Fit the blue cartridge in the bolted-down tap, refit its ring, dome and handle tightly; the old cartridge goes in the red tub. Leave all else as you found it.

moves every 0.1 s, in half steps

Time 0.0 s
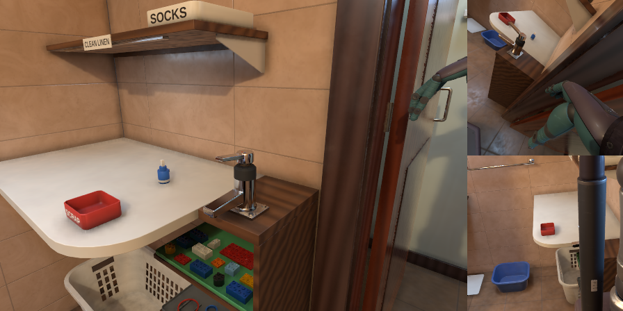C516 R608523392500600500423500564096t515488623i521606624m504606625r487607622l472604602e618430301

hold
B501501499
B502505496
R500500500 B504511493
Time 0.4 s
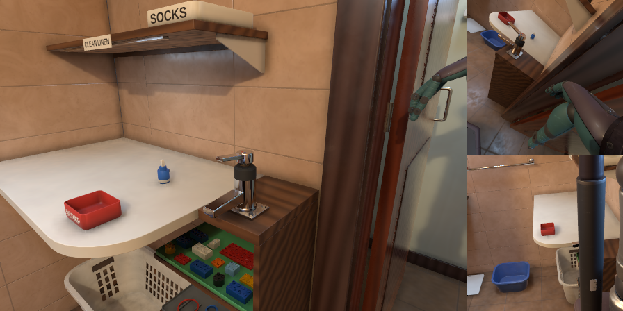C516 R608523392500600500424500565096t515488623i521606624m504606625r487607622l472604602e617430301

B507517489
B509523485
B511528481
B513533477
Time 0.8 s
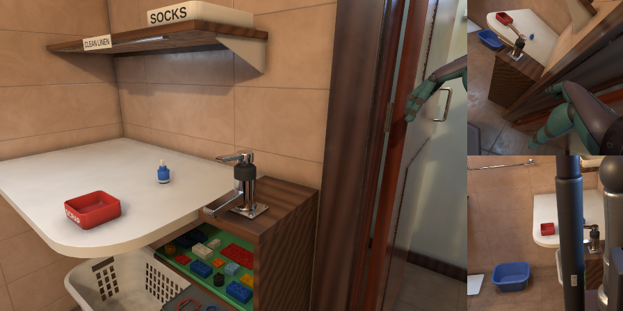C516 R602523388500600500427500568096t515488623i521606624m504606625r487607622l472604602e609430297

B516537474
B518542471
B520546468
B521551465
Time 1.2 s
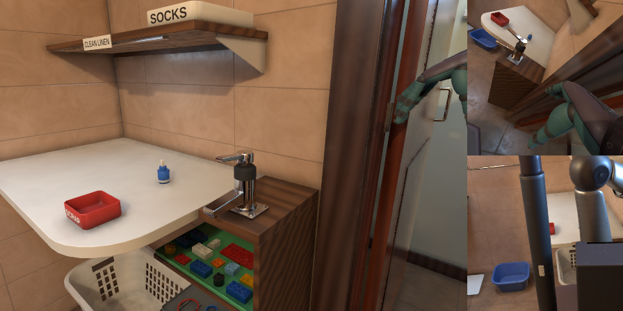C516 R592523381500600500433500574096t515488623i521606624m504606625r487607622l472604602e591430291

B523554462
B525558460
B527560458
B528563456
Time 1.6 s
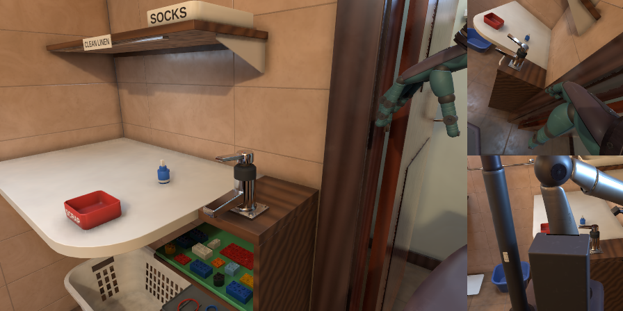C516 R578523373500600500442500582096t515488623i521606624m504606625r487607622l472604602e567430284

B529565454
B529567453
B530568452
B531569451
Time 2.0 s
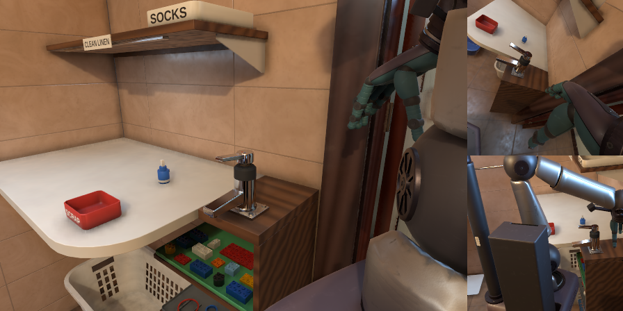C516 R560523367500600500454500589096t515488623i521606624m504606625r487607622l472604602e537430279

B531570451
B531571451
B531570452
B531569452
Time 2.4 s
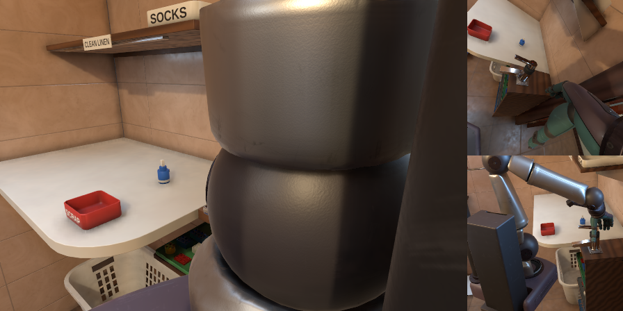C516 R541523362500600500467500595096t515488623i521606624m504606625r487607622l472604602e506430279

B530567453
B529566453
B528564455
B527562457
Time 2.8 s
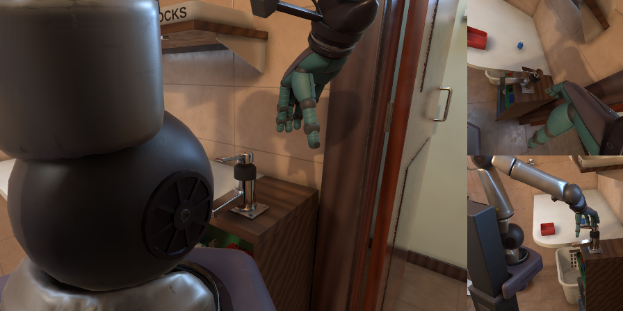C516 R522523361500600500480500598096t515488623i521606624m504606625r487607622l472604602e476430283

B525559459
B524556461
B522552464
B520548467
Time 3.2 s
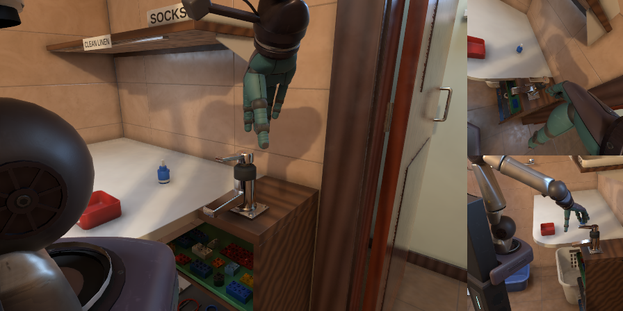C516 R507523362500600500491500600096t515488623i521606624m504606625r487607622l472604602e452430290

B518544469
B517539472
B515535476
B512530480
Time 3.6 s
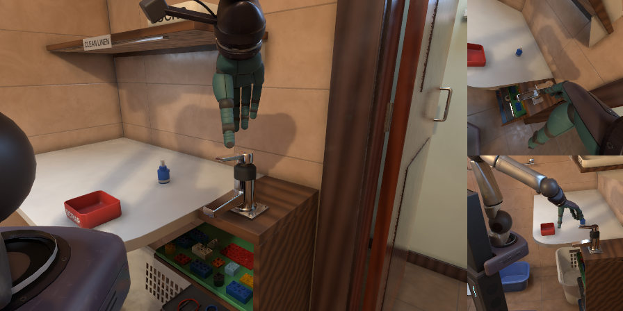C516 R496523363500600500499500600096t515488623i521606624m504606625r487607622l472604602e435430296

B510525483
B508519486
B506513490
B503508495
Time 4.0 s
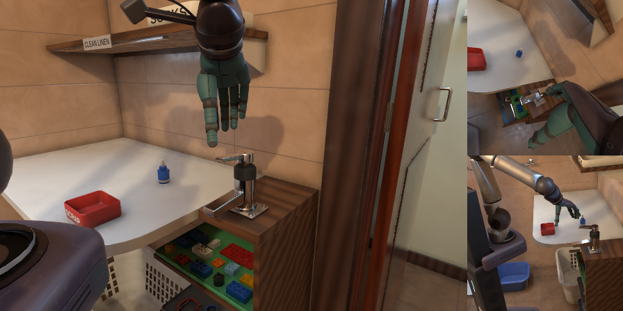C516 R492523364500600500503500600096t515488623i521606624m504606625r487607622l472604602e427430300

hold
hold
hold
hold
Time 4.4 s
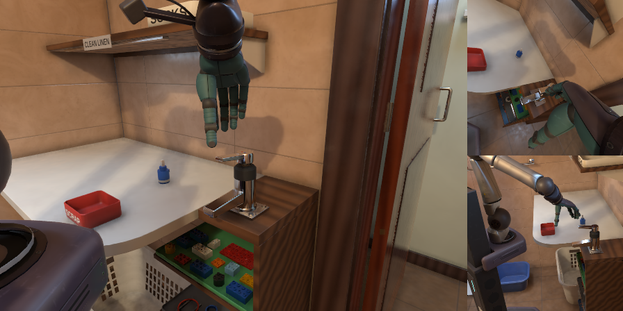C516 R492523364500600500503500600096t515488623i521606624m504606625r487607622l472604602e426430300

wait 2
R500498500
Re493514494
Re490524491
Re486536488
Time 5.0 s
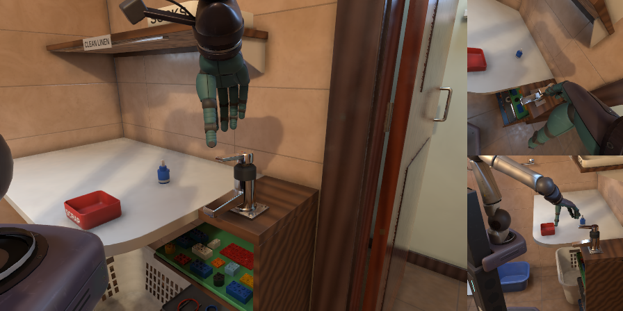C516 R491523364500600500503500600096t515488623i521606624m504606625r487607622l472604602e425431300

Re484542487
Re483550486
Re483554486
Re483558486
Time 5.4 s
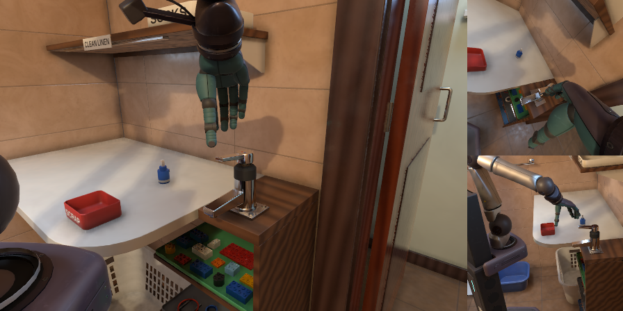C516 R491523364500600500503500600096t515488623i521606624m504606625r487607622l472604602e423439298

Re484558487
Re484556489
Re488554492
Re491548493
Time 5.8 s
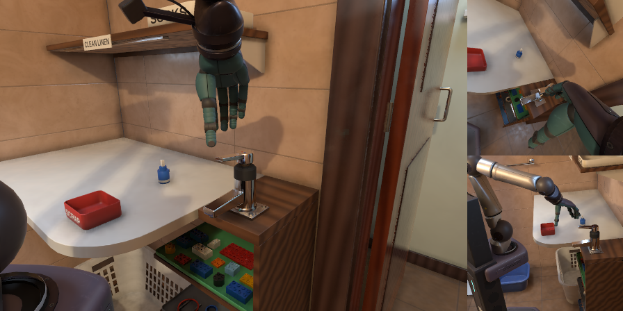C516 R491523364500600500503500600096t515488623i521606624m504606625r487607622l472604602e420448296

R502500499e493540494
Re496532495
R502502499
hold
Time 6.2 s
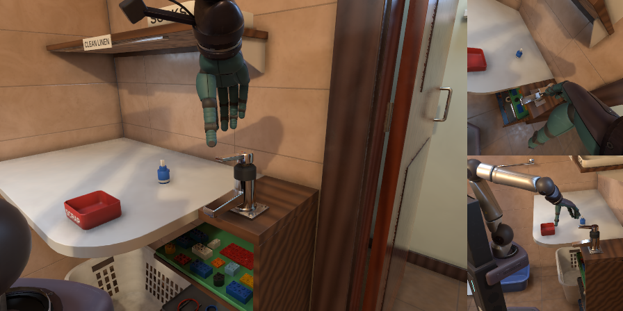C516 R492523364500600500503500600096t515488623i521606624m504606625r487607622l472604602e419454295

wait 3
R500500500r500499500
Ri501500500m501500500r500480501l501492504
Ri502500500m502500500r501448487l503463506
Rr502436457l507439486
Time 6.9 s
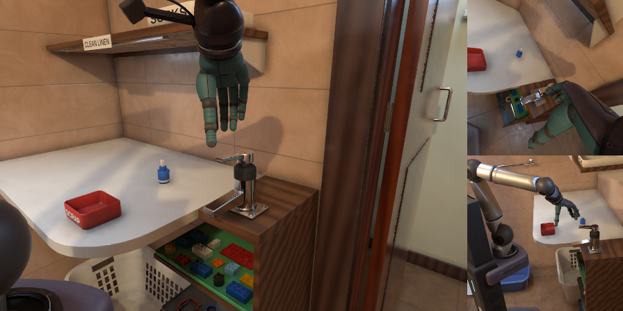C516 R491523364500600500503500600096t515488623i522605624m505606625r488584622l473593607e419454295

Ri502500500r502456447l507444457
Rr502484459l505471452
Rr501498485l501495470
Rr500500498l500501492
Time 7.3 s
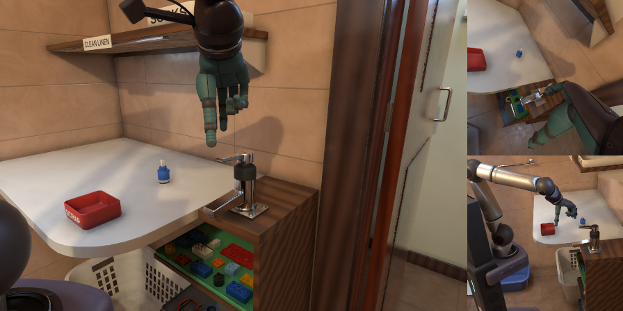C516 R491523364500600500503500600096t515488623i524605624m506606625r490540569l479538562e419454295

R501502502500498500500t500505501i500493501m500494500r500500497l500501497
R505504517500488500500t500512501i500485501m500488500
R511508536500476500500t500512501i500486501m500488500
R521514563500460500500t500513500i500489500m500488500
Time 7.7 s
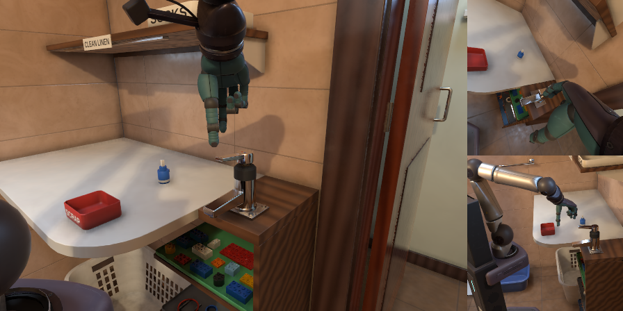C516 R492523366500600500498500600081t515498624i524592626m506596625r490540567l479539559e422453297

R529520583500448500500t500512500i500496500m500488500
R533524597500440500500t500506500i500496500m500490500
R534524603500436500500t500506500i500496500m501495500
R532524604501434502500m501498500
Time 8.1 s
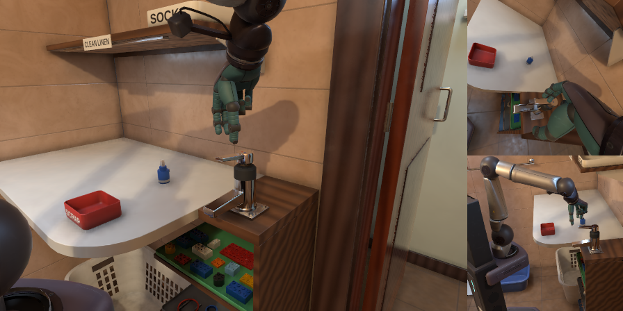C516 R497526381500600499467501594063t515508624i524586626m506584625r490540566l479539559e438452311

R533524601501434502500t500505500i500499500m500498500r500500499
R532524599503436501500t501519498i499492499m500490498r500500497l500500498
R531524596502440499500t500507500i500497500m500496500r500500499l501500500
R525518578502450499500t500496500i500499500m500502500r500500501l500500501
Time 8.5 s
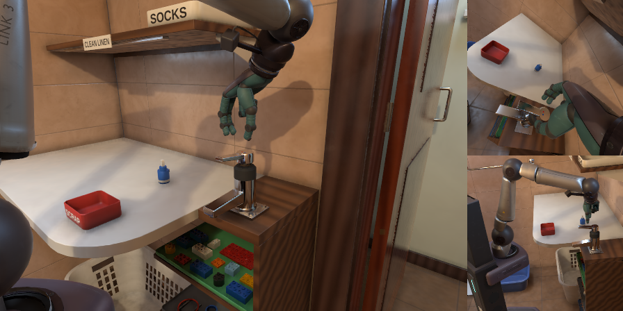C516 R502530397500600500436500576043t516521624i523580625m506578624r490540565l479539558e455457328

R518514557500462500500i501503500
R510508533500478500500i500502500
hold
hold
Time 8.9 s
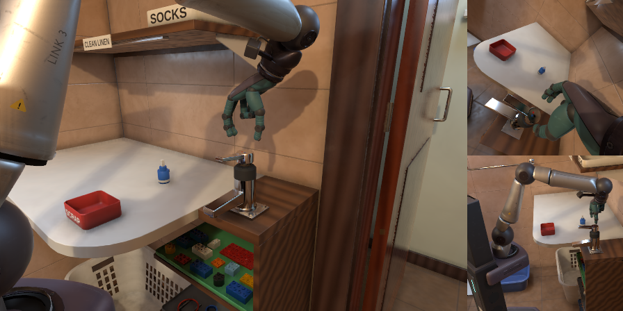C516 R505532405500600499424500564058t515511624i524583625m506583625r490540566l478539560e462462336

hold
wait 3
R498496496
hold
hold
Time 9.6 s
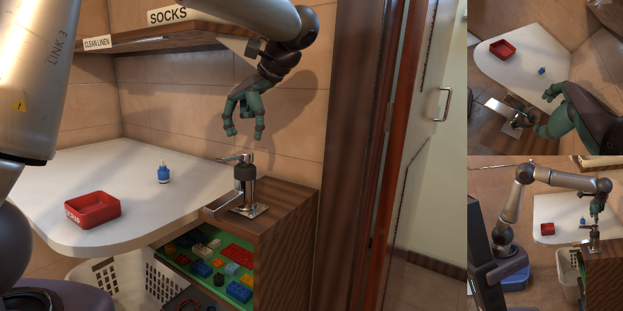C516 R505532405500600500424500564058t515510624i524583625m506583625r490540566l478539560e462462336

hold
hold
R500516496t500506500i500498500m500498500r500500499
R500534496t501518498i500492499m500492499r500500498l501500498e510506498
R502550495t500509500i500496500m500497500r500500499l501500499
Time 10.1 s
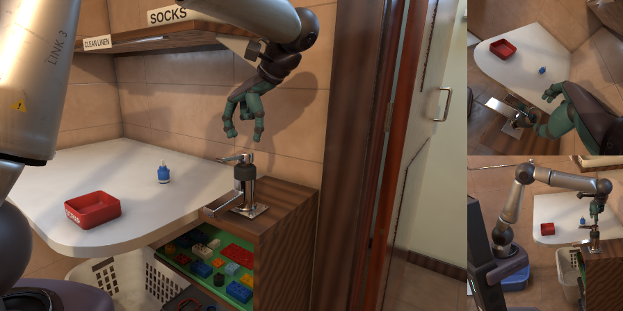C516 R505534405500600500424500564050t515516624i523581625m506581625r490540566l478539560e462462336

R503554497t500497500i500499500
R502554495t499491501r500500501l500500501
R500548496i500502500
R500532496
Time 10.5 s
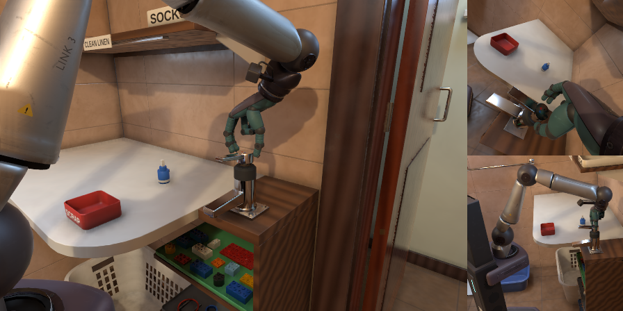C516 R505543405500600500424500564050t515514624i524579625m506580625r490540566l479539559e464464337

R499516498
hold
Rt500506500i500495500m500495500
hold
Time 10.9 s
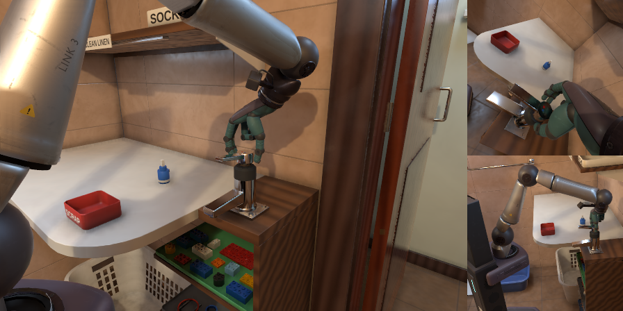C516 R505545405500600500424500564050t515514624i524580625m506579625r490540566l479539560e465464337

Ri500495500
Rt500504500i500495500m500495500
Rt500504500i500495500
Rt500501500i500495500m500496500
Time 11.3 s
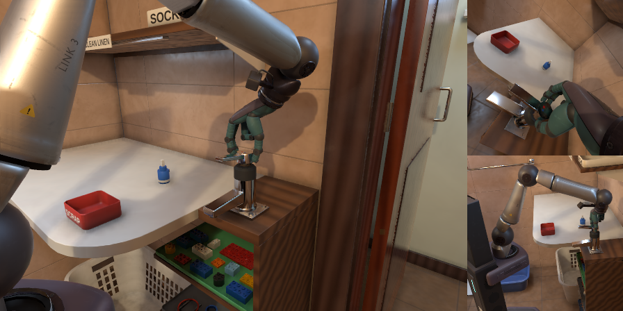C516 R505545405500600500424500564038t515520625i524573625m506573625r490540566l479539560e465464337

Rt500506499i500498500
Rt502521495i499491498m500491497r500501498l500500498
Rt503535488i498484495m499485494r500500497
Rt504538486i498481495m499482493l501500497
Rt504539485i498480494m499481493r500500497
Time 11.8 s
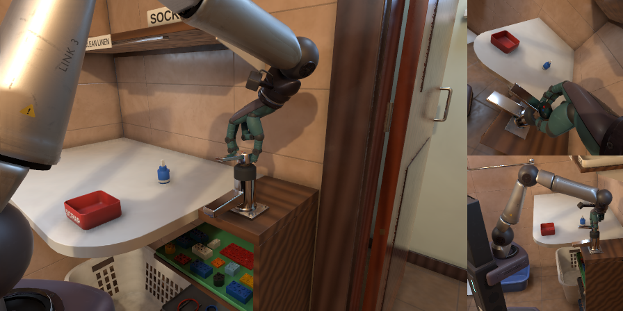C516 R505545405500600500424500564034t515522624i524571625m506572625r490540563l479539557e465464337

Rr500500497l501501497
hold
Rr500500497l500500498
Rl500500498
hold
Rr500501497l500501498
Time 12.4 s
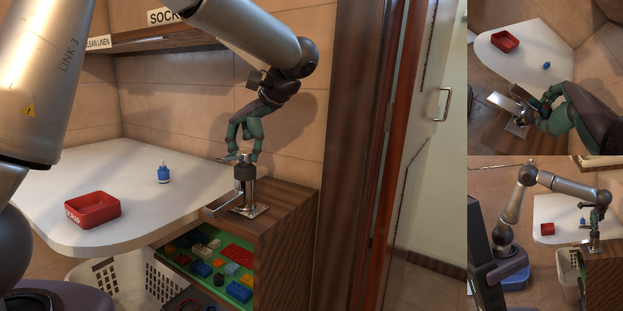C516 R505545405500600500424500564034t515522624i524571625m506571625r490540559l479540553e465464337

hold
hold
Rr499501499l500501499
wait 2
R497486499r500502499
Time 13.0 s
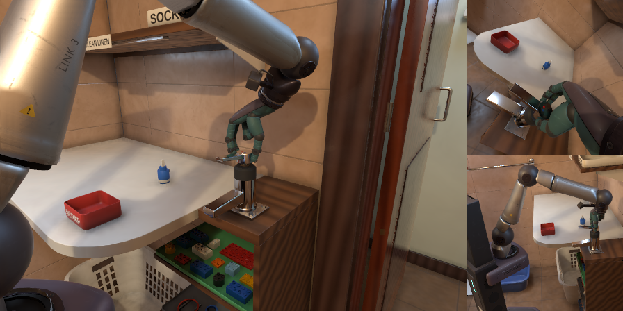C516 R505545405500600500424500564034t515522624i524571625m506571625r490542557l478542552e465464337

R497472499
R497458499
R497446497
R497464497
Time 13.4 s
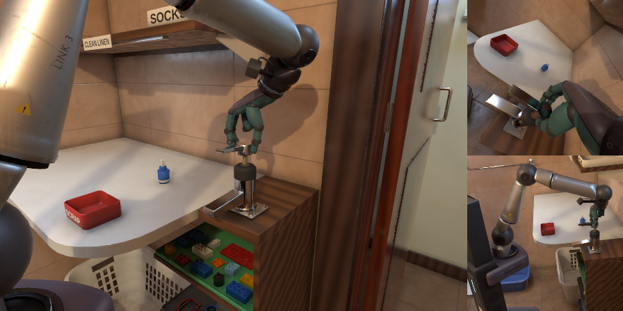C516 R505539405500600500423500564034t515523624i525571625m505571625r490543556l478542551e464463336

hold
R499492498
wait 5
R501498497
hold
hold
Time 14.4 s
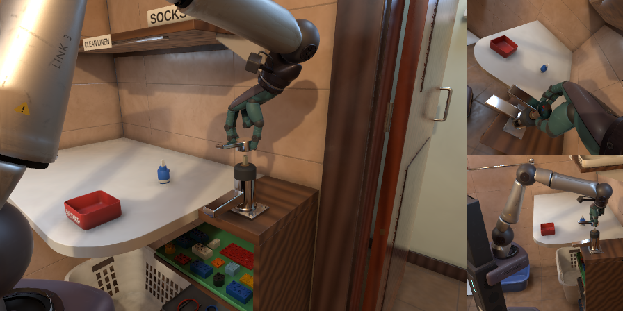C516 R505538405500600500424500564033t515523624i525571625m505571625r490543556l478542551e463463336

hold
R475500507
R446504517500502500500
R413516531501504502500
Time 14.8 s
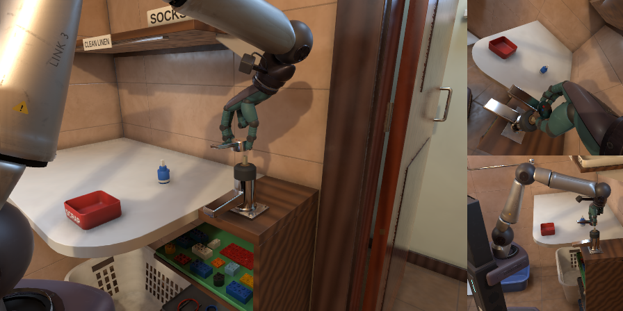C516 R501538407500600500424500565033t515523624i525571625m505571625r490543556l478542551e462463336

R392532538501508502500
R383550542
R381562543501508502500e468490496
R383568542503506501500
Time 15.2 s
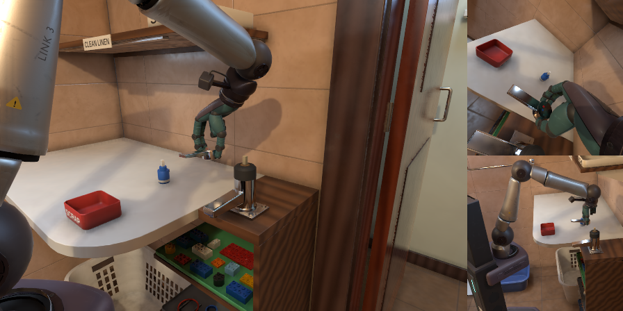C516 R482547414499600500426499568033t515523624i525571625m505571625r490543556l478542551e455460336

R385572541503508501500
R385572541i496479494
R387574540500506500500
R387572540501506502500
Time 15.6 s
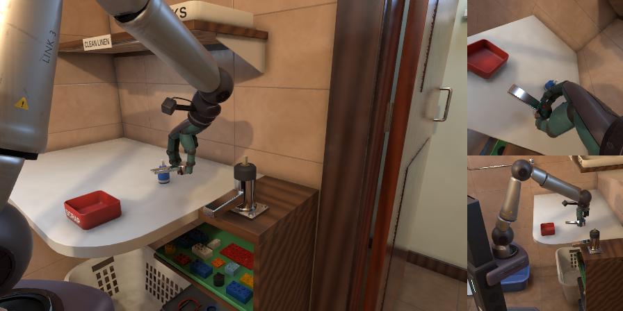C516 R464559421499600500429499570034t515523624i523572625m505571625r490543556l478542551e452460338

R387572540501508502500
R390570539501508502500
R400568535e493516540
R426560525502504499500e503518536
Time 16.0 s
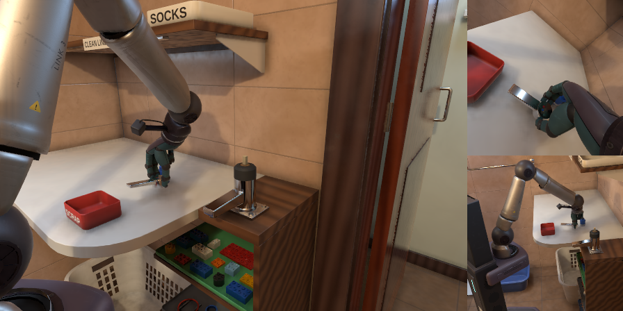C516 R446571427498600500432499573034t515523624i523572625m505571625r490543556l478542551e449463344

R455552513
R481532506
R494516501
hold
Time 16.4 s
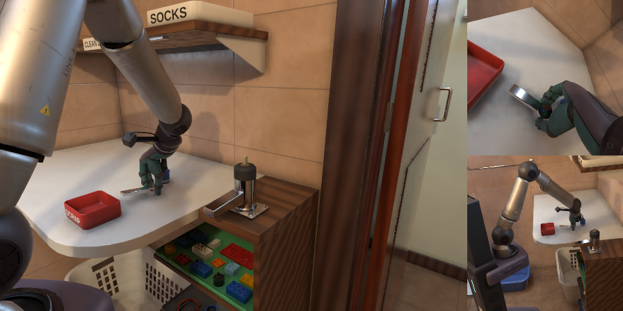C516 R442576429499600501432498573034t515523624i523571625m505571625r490543556l478542551e450465348

hold
R501502497t503529491i498484496m501486496
Rt501510498i499494499m500495499
Rt500499500i500501500m500501500
Rt500497500i500503500m500503500
Rt500496500i500505500m500505500
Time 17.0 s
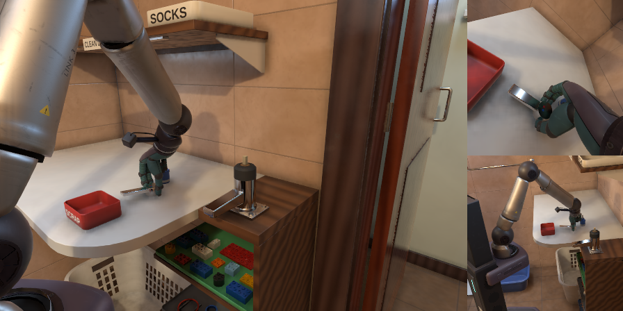C516 R442576429498600501432498573039t515520624i523574625m505573625r490543556l478542551e451465348

Rt500494500i500507500m501507500r500498504l500499501
Rt500496500i500504500m501505500r500499503l501498505
Rt500498500i501500500m501501500r500498507l500499504
R500494500t500497500i500501500m501502500r500500504l500499503
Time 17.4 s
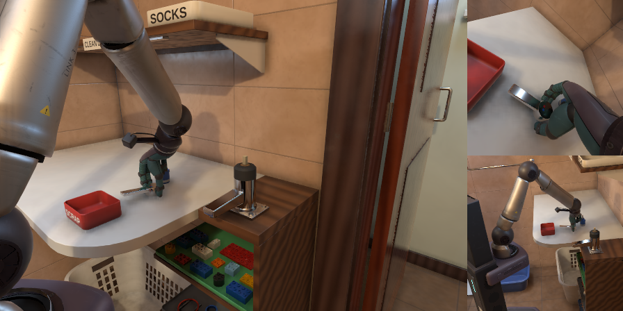C516 R442576429499600501432498573048t515515624i524578625m506578625r490541561l478540555e451465348

R500472500r500500504l500500502
R504446498t500495500i500506500m500506500r500500502
R526428489t501495500i500506500m500505500r500500502l500500502
R551422476m500504500r500500502
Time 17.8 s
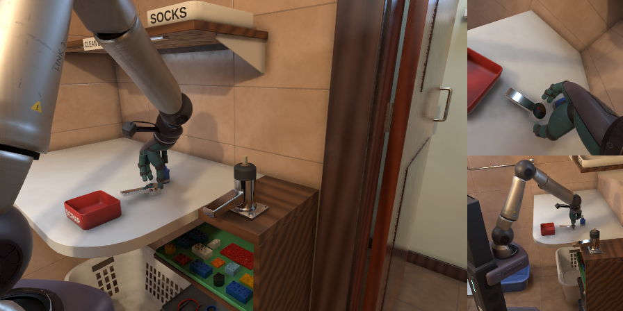C516 R444568428499600501432498573058t515510624i523584625m506584625r490541564l478540557e448463345

R583422466i500502500m500502500r500500502l500500502
R604424457t500499500r500499501
R619428453r500499501l501500501
R623430451497500499500
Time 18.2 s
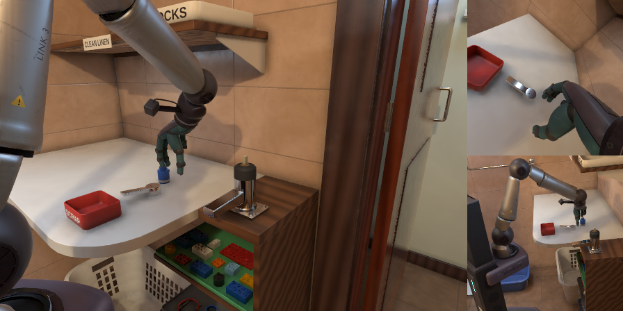C516 R461556422499600501432498574061t515509624i523585625m506585625r490540566l478540559e449459337

R623430451l501499501
R625430450e524498479
R624430449e527500482
R624432449499500498500e532504488
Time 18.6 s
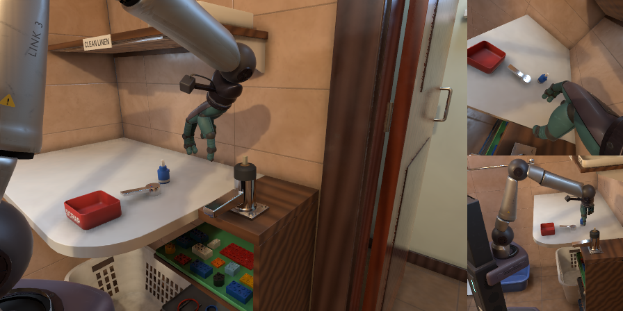C516 R481545414499600501432499574061t515509624i523585625m506585625r490540566l479539560e452459333

R627444447
R626464450
R611500454
R585534465
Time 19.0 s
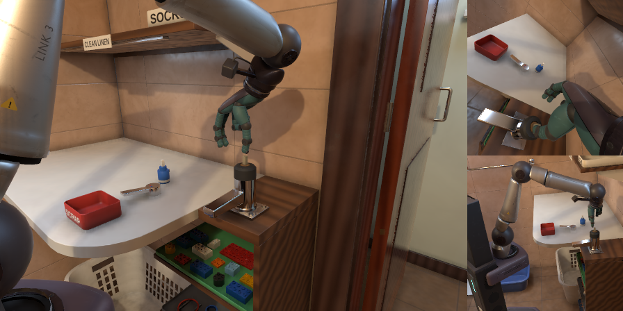C516 R500540406500600500432499574061t515509624i523585625m506585625r490540566l479539560e458461334

R551556478
R524564490499500498500
R507564495
R500558496
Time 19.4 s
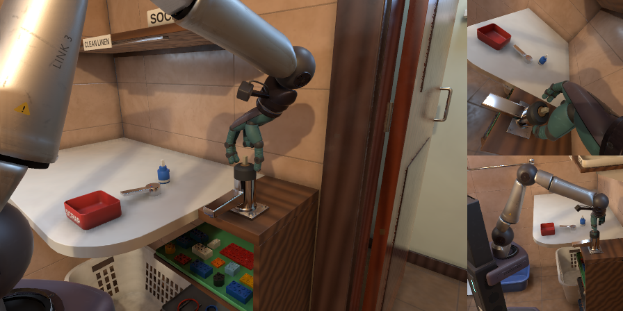C516 R505551405500600500432500574061t515509624i523585625m506585625r490540566l479539560e463464337

R498540496
hold
hold
Rt500505500i500495500m500495500
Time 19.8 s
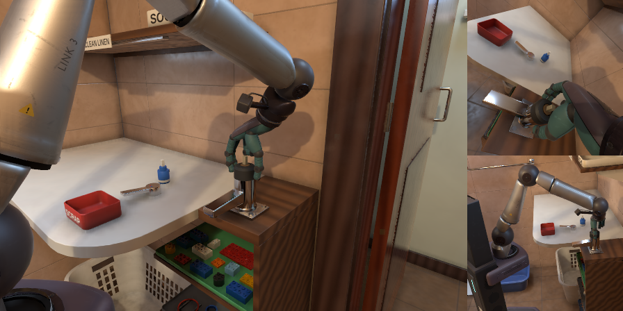C516 R505555404500600500432500574061t515509624i523585625m506585625r490540566l479539560e464464338

hold
Rt500505500i500495500m500495500
Rt500504500i500495500m500495500
Rt500504500i500495500m500495500
Rt500504500i500495500m500499500
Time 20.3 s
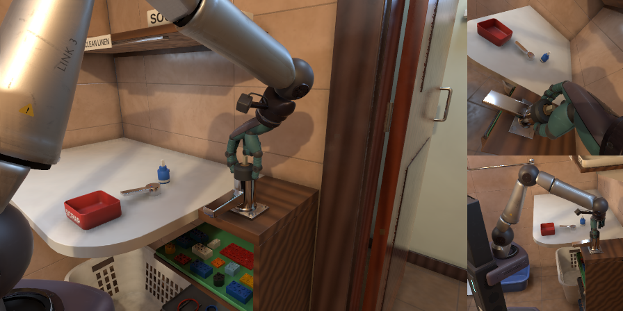C516 R505555405500600500432500574049t515514625i524578626m506578625r490540566l479539560e464464338

Rt500507499i500497499m500497499l500500499
Rt501523496i499490498m500490497r500500497l500500498
Rt503536490i498483497m499483495l501500497
Rt504538488i498480496m499481494r500500497
Rt504539487i498478495m499479493r500500497l501501497
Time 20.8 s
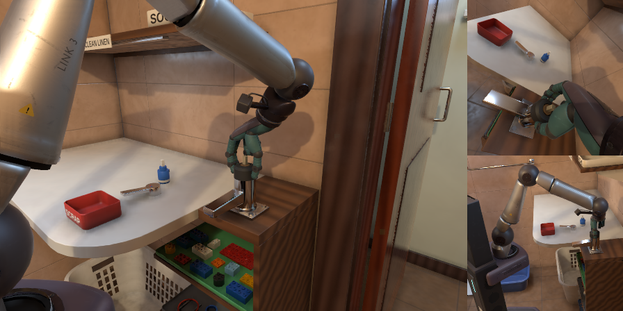C516 R505555404500600500432500574045t515517624i523577625m506577625r490540563l479539557e464464338

Rm500479494r500500497
Rr500500497l500500498
Rr500500497l500500498
hold
Rt504539487r500501497l500501498
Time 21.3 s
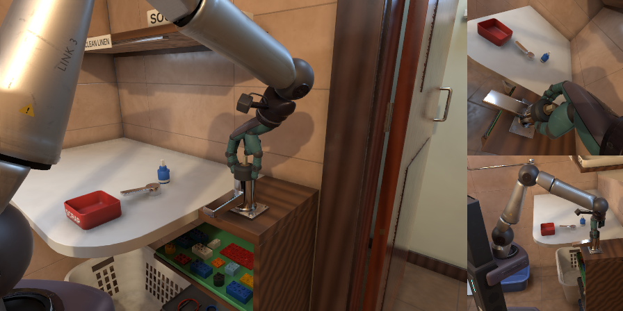C516 R505555405500600500432500574045t515517624i524577625m506577625r490540559l479540553e464464338

hold
R499494498
R499484498r499501499l500501499
R499472498
R499458498
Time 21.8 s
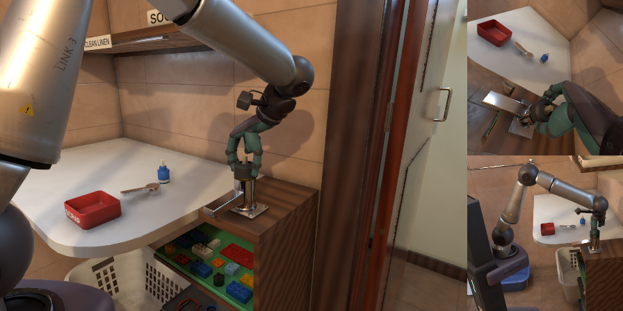C516 R505552405500600500432500574045t515517624i524577625m506577625r490541557l478541552e464464338

R499446498r500501499l500501499
R499438498e491490484
R499434498
R499436498
